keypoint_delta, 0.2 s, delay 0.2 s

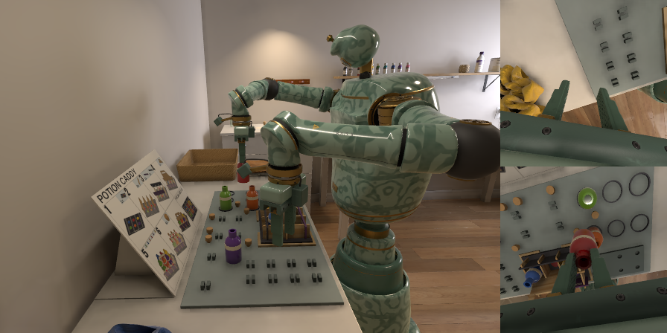R -35 275 983, 0 100 0, 0 0 100, 22. L 62 313 523, 0 100 0, 57 0 82, 42. Base. Camera 496, -1 30 95, 100 3 0

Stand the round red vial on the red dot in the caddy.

R570502405499500521499500478 L500500500 B500500500
